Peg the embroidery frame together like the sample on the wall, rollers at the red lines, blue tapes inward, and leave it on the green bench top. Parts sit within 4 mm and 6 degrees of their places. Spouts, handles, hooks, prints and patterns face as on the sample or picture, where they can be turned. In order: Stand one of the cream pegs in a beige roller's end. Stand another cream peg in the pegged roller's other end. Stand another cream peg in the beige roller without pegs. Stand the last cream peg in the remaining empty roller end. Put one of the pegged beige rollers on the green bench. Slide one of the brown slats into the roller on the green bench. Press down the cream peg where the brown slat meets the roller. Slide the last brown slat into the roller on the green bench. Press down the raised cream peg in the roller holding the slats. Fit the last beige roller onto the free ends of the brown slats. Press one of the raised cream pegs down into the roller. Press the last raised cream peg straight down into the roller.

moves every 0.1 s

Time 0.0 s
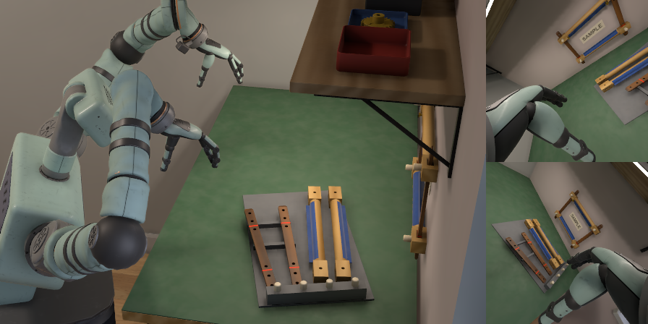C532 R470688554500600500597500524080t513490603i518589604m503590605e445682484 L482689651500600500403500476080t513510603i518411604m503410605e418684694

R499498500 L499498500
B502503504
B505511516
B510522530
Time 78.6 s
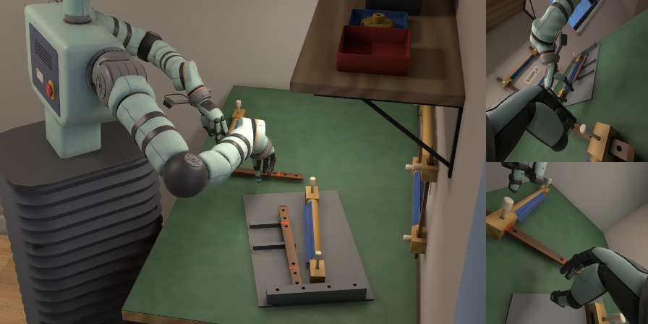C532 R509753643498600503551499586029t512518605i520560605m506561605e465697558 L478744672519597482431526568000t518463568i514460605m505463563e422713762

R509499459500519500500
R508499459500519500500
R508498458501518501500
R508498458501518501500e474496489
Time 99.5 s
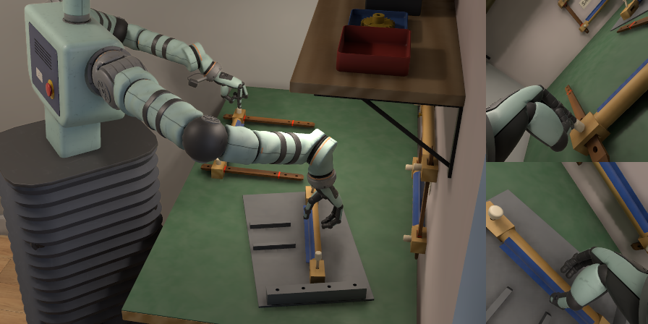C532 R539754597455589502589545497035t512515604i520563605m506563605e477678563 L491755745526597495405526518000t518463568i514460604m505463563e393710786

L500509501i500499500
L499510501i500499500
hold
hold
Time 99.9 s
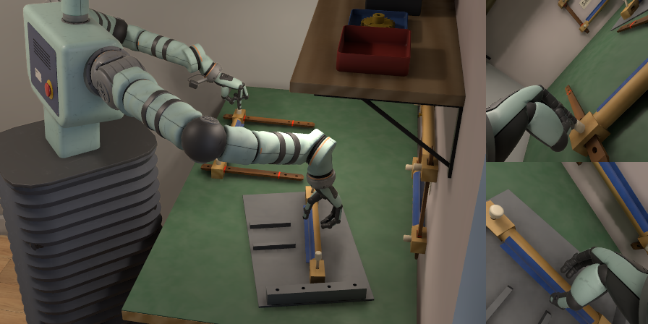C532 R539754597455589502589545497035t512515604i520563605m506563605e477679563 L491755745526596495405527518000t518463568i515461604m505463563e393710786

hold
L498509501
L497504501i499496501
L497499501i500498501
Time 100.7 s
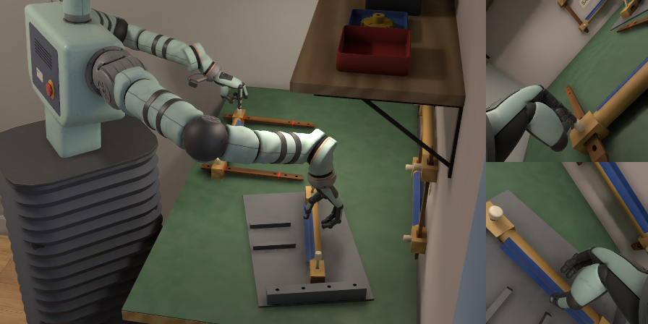C532 R539754597455589502589545497035t512515604i520563605m506563605e477678562 L491755745525597495405526518000t518463568i515459605m505463563e393710786

hold
Li499501499
hold
L499499501
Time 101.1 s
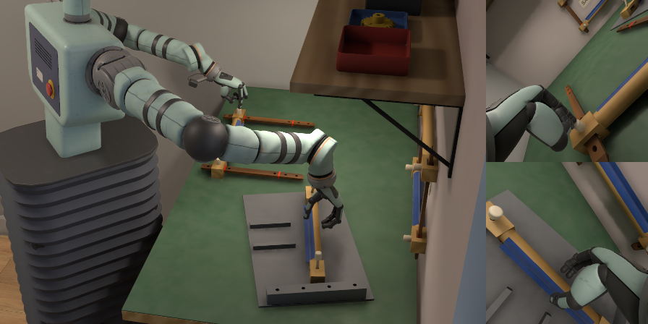C532 R539754597455589502589545497035t512515604i520563605m506563605e477678562 L491755745525597495405526518000t518463568i514459604m505463563e393710786

Li499498501
Li500501500
Li499498501
Li500502499
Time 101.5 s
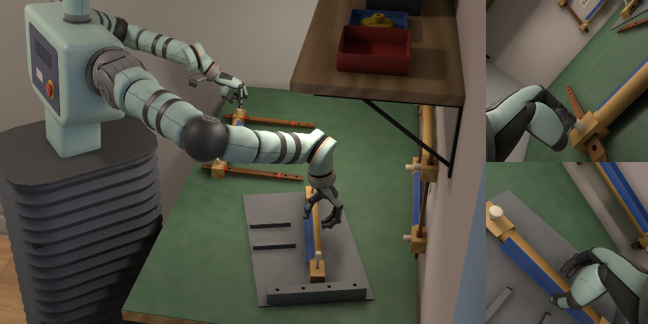C532 R539754597455589502589545497035t512515604i520563605m506563605e477678562 L491755745525597495405526518000t518463568i514459605m505463563e393709786

Li500502499
hold
R498499500 L499497500i500503499
R498503500 L498494499
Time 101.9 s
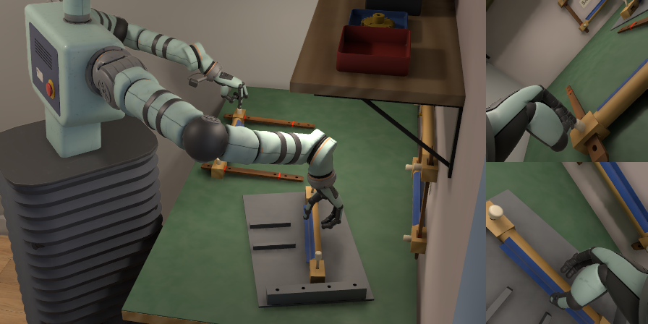C532 R539754597455589502589545497035t512515604i520563605m506563605e477678562 L491754745525597495405526518000t518463568i515461604m505463563e393709786

R498507501 L497490495500501500500
R498512501 L496487485500505500500i500499500
R498516500 L494488473500509500500
R499515500 L491492460500512500500
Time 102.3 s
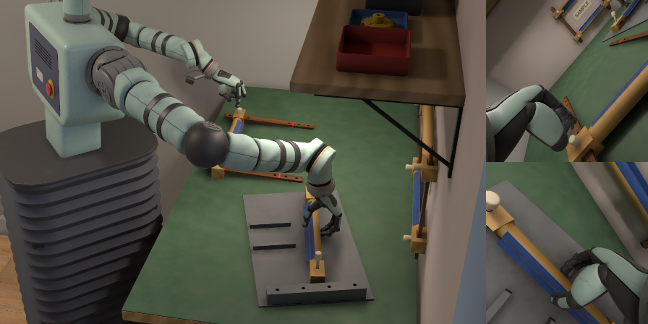C532 R539761597454589502589546497035t512515604i520563605m506563605e477682563 L489750736525597493407526527000t518463568i515461604m505463563e395708787

R499510501t501505500i500496500m500496500 L489497453500514500500i500501500
R499505500t501511500i500490500m500491500 L490500452500515500500i500501500
Rt501504500i500499500m500499500 L490504455499515500500
Rt501510498i499497499m499497499 L492510466499512500500i500499501
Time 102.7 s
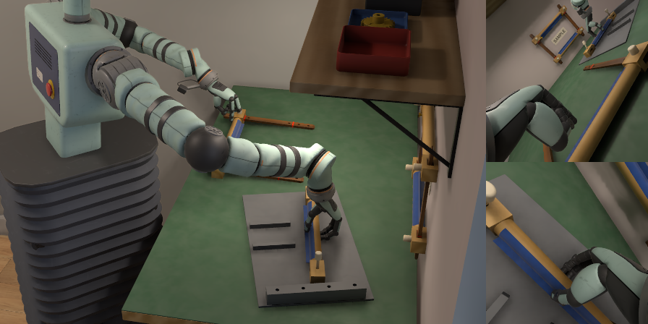C532 R539763597455589502589545497025t513520605i521557605m506558605e478685564 L486751717523597488414526545000t518463568i515461604m505463563e401710782

Rt502519494i498494498m499494497 L495513478500507500500
Rt502526490i498489497m499489496 L497512490500503500500
R499498500t502524491 L498508497
R499494500t502524491i499487496m500488496
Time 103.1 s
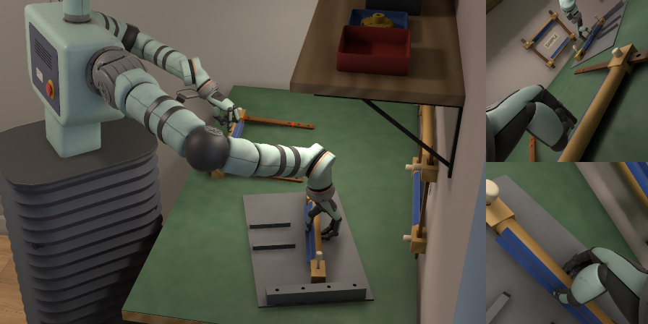C532 R539763597455589502589545497022t513524604i519558605m505558604e478685564 L485757711522597487418526550000t518463568i515461604m505463563e403713779

R499487501
R499477501
R499472505 L498499501
R500473514500501500500
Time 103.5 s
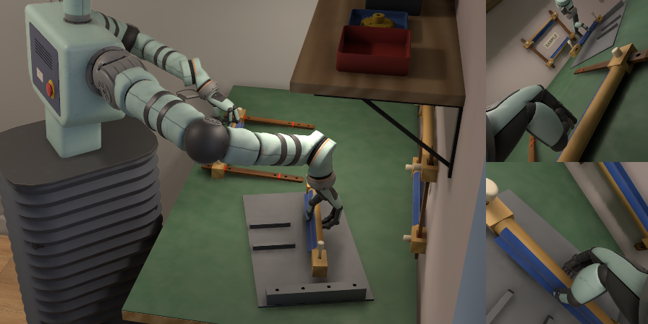C532 R539754599455589502589545497022t512523604i520558605m506558604e477679563 L485757711522597487418526550000t518463568i515461604m505463563e403713779

R502479526
R503488538500502500500
R505495548500502500500
R505497551500502500500
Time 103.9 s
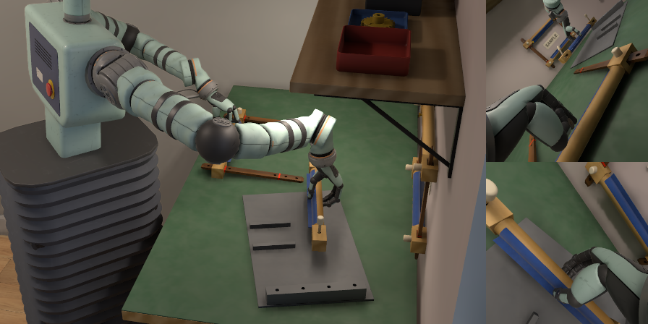C532 R541750617455589503589546495022t512523604i520558605m506558605e483683568 L485757711522597487417526550000t518463568i515461604m505463563e403713779

R505498552500502500500
R504498552500502500500
R504498553501502500500
R505498552501502499500
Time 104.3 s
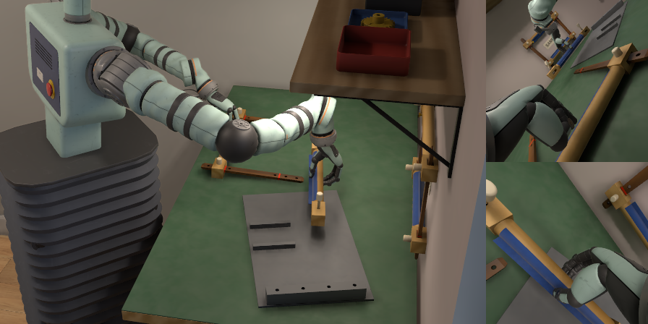C532 R544751640454589504588546492022t512523604i520558605m506558605e492691582 L485757711522597487417526550000t518463568i515461604m505463563e403713779

R505498552500502499500
R504498552500502500500
R504497552500502500500
R504497552500502499500 L499499500
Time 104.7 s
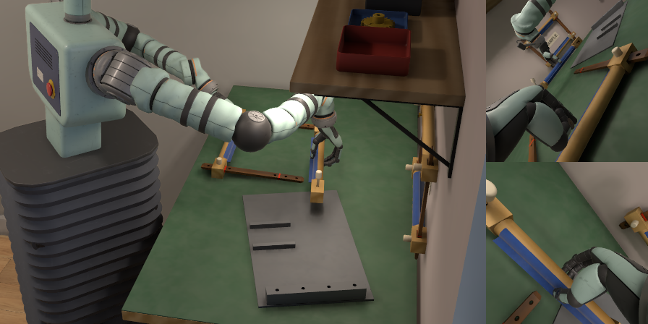C532 R546751661454589505588546489022t512523604i520558605m506558605e500696601 L485757711522597487417526550000t518463568i515461604m505463563e403713779

R504498551501503499500 L499501500
R505498552 L498504500
R505499550500502499500 L498505500
R504502547500502499500 L499504500
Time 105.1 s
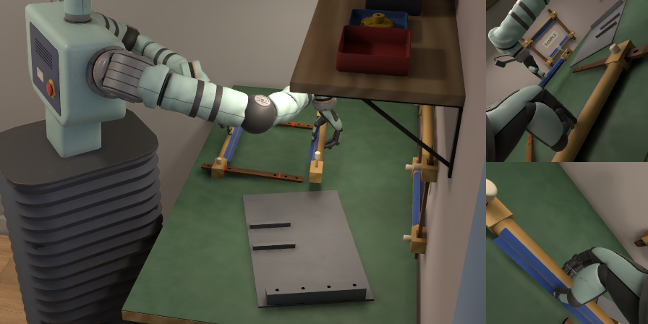C532 R548751686455589507588546486022t512524604i520558605m506558605e503697623 L485759711522597487418526550000t518463568i515461604m505463563e402714779

R503508539500502499500 L499503499
R501518525
R500525512
R500523503
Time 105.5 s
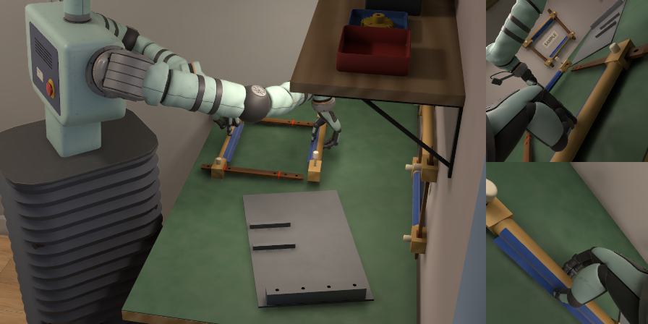C532 R549760697455589507588546485022t512523604i520558605m506558605e500699639 L485760711522597487418526550000t518463568i515462604m505463563e402715778

R499516499 Li499498501
R499507498
Li499497501
Li499497501
R499498499 Li499497501
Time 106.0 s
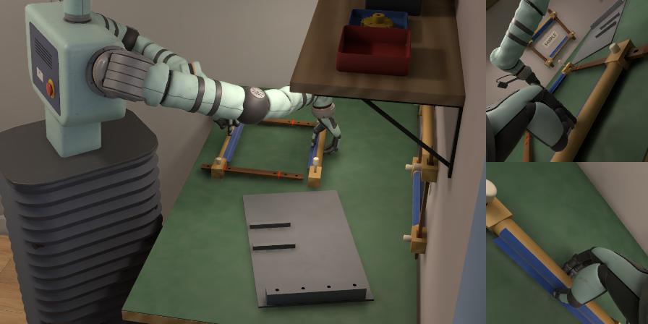C532 R549763697455589508588545485022t512523604i520558605m506558605e499700641 L485760711522597487418526550000t518463568i515461604m505463563e402715778

Li499497501
Rt504523492i498487497
Li499497501
R499498498
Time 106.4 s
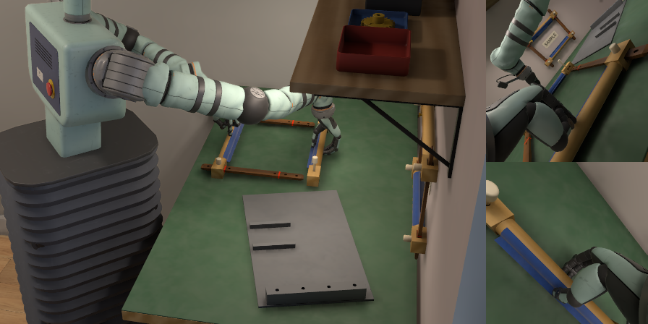C532 R549763697455589508588545485022t513523604i520558605m506558604e499700641 L485760711522597487418526550000t518463568i514460605m505463563e402715778

hold
hold
hold
R497498500
R496499500501500499500 L499501500
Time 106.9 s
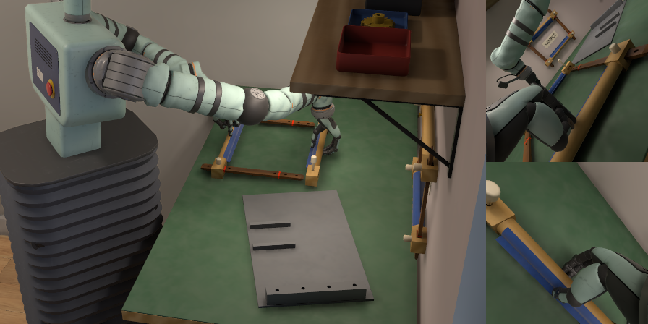C532 R549764696456589508588545485022t514523604i520558605m506558604e499701640 L485760711522597486418526550000t518463568i514459605m505463563e402715778

R494500501502499499500
R492500501502499499500
R490500501t501523491i499487496
R489498502
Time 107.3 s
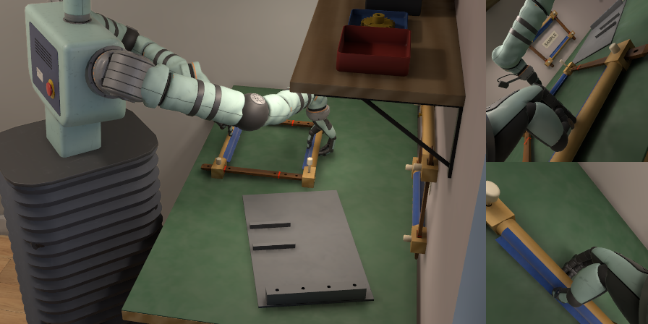C532 R546764697457590509589544486022t513523604i520558605m506558604e499703636 L485760711522597486418526550000t518463568i514459605m505463563e402715778

R488498502
R486498502
R487498502 Li500499500
R490498501
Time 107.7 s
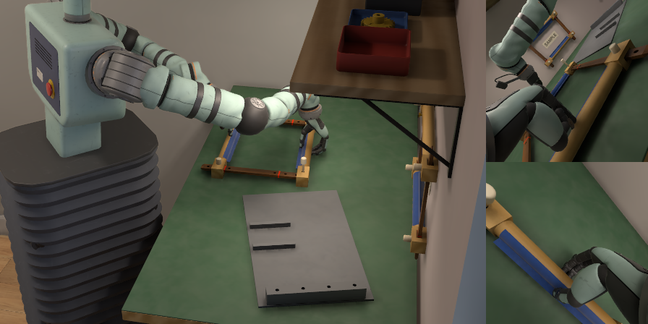C532 R540764698457590509589544486022t513523604i520558605m506558605e499704634 L485760711522597486418526550000t518463568i514459605m505463563e402715778

R494498500
R497498500 Li500501500
hold
hold
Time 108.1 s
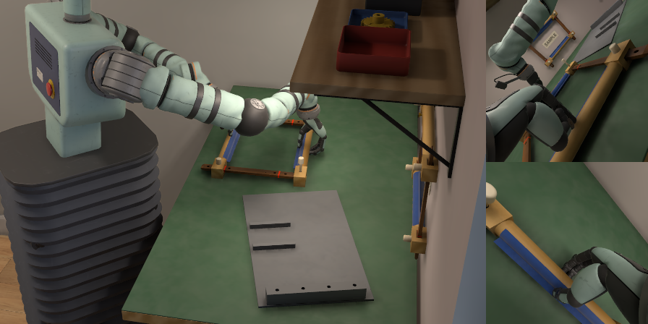C532 R540764698457590509589544486022t513523604i520558605m506558605e499704633 L485760711522597486418526550000t518463568i514459605m505463563e402715778

R497498500 Li500499500
R494498500 Li500499500
R490498501500501500500 L499501500i500499500
R486497502 L499501500i499498501
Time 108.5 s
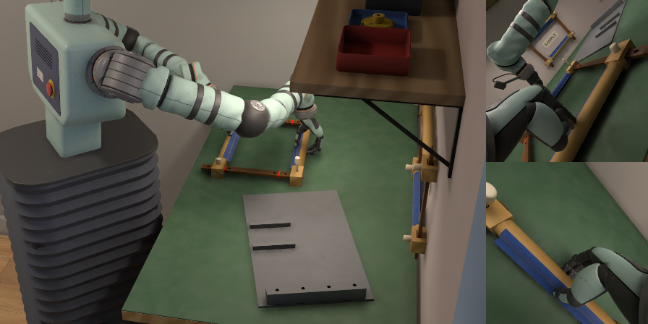C532 R537764699457590510588544485022t513523604i520558605m506558605e499705632 L485760711522597486418526550000t518463568i515460604m505463563e402715778

R485497502500501500500
R485498502
R488498502 Li500499500
R492498501500501500500
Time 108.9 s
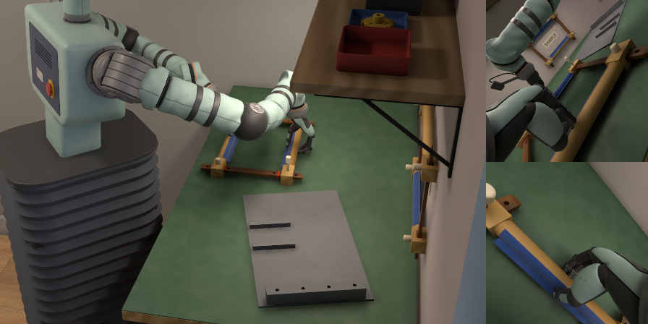C532 R531764699457590510588544484022t513523604i520558605m506558605e499706630 L485760711522597486418526550000t518463568i514459605m505463563e402715778

Li500501500
hold
hold
Li500499500
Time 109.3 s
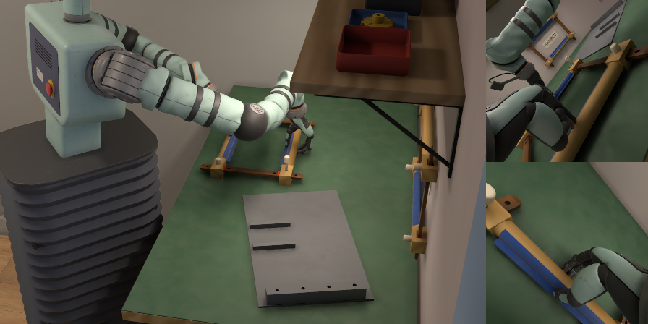C532 R531764699457590510588544484022t513523604i520558605m506558605e499706630 L485760711522597486418526550000t518463568i514460605m505463563e402715778

hold
hold
hold
R499498501 Li499500500
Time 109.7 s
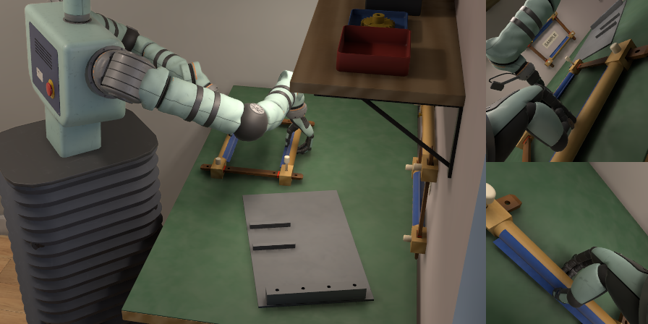C532 R531764700457590510588544484022t513523604i520558605m506558605e499706630 L485760711522597486418526550000t518463568i514459604m505463563e402715778

hold
R499498500500501500500
R499498499500502500500 Li500501500
hold
